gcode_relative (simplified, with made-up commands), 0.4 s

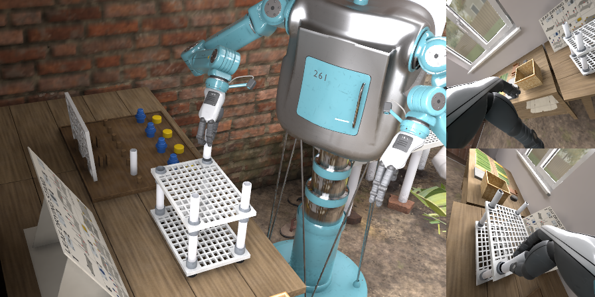R 407 -218 250, -1 -3 -100, 97 23 -2, 13, tips 15 31 124, 21 58 126, 4 61 125. L 387 272 310, 0 0 -100, -100 0 0, 96, tips 15 12 123, 21 -106 124, 4 -106 125. Base. Camera 1481 523 1037, -71 -46 -53, -58 81 7

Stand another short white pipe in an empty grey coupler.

T1 G91 G1 X-0.7 Y-0.7 Z-7.6 A1.9 B-0.9 C0.0 S0.0
T1 M100 (thumb) -1.0 -0.3 0.5
T1 M100 (middle) 0.8 0.2 1.0
